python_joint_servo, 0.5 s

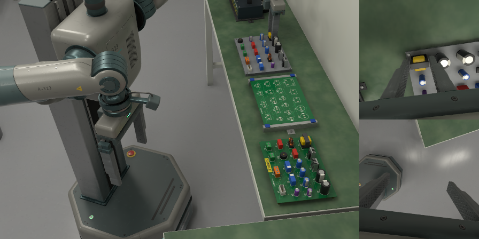R joints 7 123 10 116 128 -90 27, 386 -461 267, 0 0 -100, 0 -100 0, 128. L joints 103 76 -101 103 -87 91 -127, 524 523 39, 0 0 -100, 44 -90 0, 45. Torso joints 599. Base. Camera 805 -1031 1039, -32 65 -69, 93 37 -7
right.servo_j([0.122, 2.152, 0.182, 2.032, 2.226, -1.569, 0.478])
right.gripper.move(0.128)
left.servo_j([1.797, 1.319, -1.755, 1.796, -1.513, 1.588, -2.208])
left.gripper.move(0.045)
torso.move(0.599)
base.move(0.000, 0.000, 0.000)

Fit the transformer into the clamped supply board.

left.servo_j([1.796, 1.319, -1.756, 1.796, -1.512, 1.587, -2.209])
left.gripper.move(0.001)
